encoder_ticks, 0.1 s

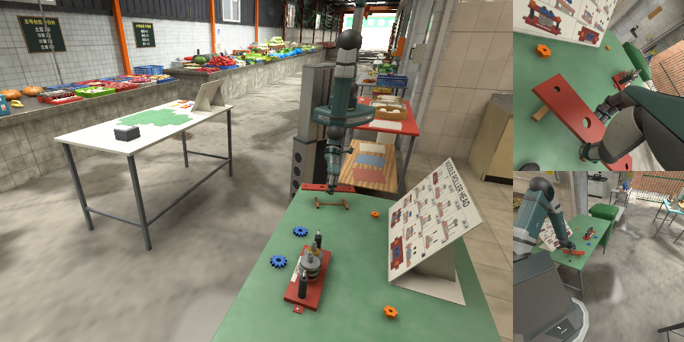R joints 52 45 131 -34 -15, 341 -352 72, -9 -13 -99, 76 -65 2, 43, tips 15 17 125, 23 75 126, 6 75 125. Torso joints 729. Base. Camera 1040 -1184 652, -75 50 -44, 55 84 1
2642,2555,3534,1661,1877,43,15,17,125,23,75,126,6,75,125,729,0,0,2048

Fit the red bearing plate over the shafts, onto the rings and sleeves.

2642,2553,3535,1661,1877,28,16,32,122,23,68,124,6,68,124,729,-2,0,2051
